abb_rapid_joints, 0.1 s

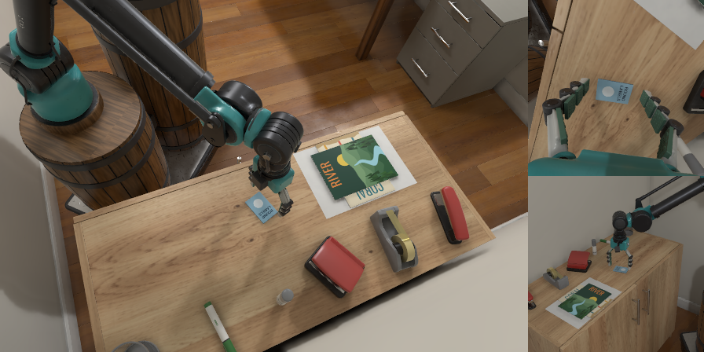R joints -84 34 119 -1 88 112, 285 657 40, 2 4 -100, 47 88 4, 95. Camera 604 706 782, -44 -10 -89, -37 92 9
MoveAbsJ [-84.2,33.5,119.4,-0.8,87.7,112.5], vmax, fine, tool0;
g_MoveTo 94.6;

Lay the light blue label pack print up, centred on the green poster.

MoveAbsJ [-82.9,35.0,121.3,-0.4,89.6,110.2], vmax, fine, tool0;
